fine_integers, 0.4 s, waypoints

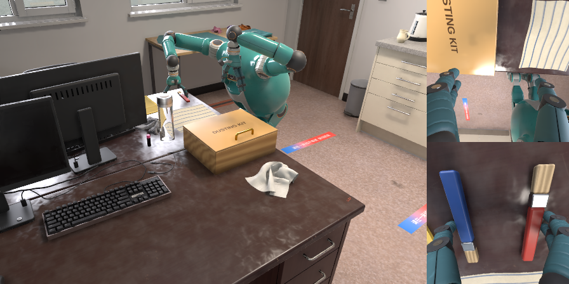R 430 -222 10, 0 0 -100, -99 11 0, 126, tips 0 -80 142, 12 81 141, -12 81 141. L 387 309 258, 0 0 -100, 0 -100 0, 126, tips 0 75 145, 12 -74 147, -12 -74 147. Base. Camera 1302 1485 810, -49 -71 -51, -83 56 1
42973,-22174,1018,-20950,23392,-84,12610,0,-7985,14187,1152,8111,14099,-1151,8088,14105,38663,30871,25839,31413,12,-4,12610,0,7514,14544,1151,-7406,14654,-1151,-7406,14654,0,0,0

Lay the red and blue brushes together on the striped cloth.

42969,-22174,1240,-20955,23395,59,12610,0,-7385,14487,1152,7711,14399,-1151,7688,14405,38664,30869,25841,31414,14,-6,12610,0,7514,14544,1152,-7406,14654,-1152,-7406,14654,-6,2,0
